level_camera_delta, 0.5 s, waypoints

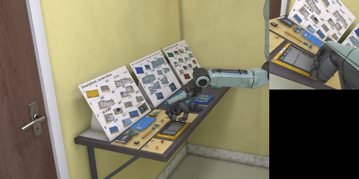R 161 613 1436, 0 100 -1, -79 0 61, 2, tips 22 41 129, 24 72 131, 8 52 89, -13 49 80. Base. Camera 649, -2 29 96, 100 9 0

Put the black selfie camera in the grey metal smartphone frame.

R549501595501498499499t500501500i500499500m500500499r500500499 B500500500
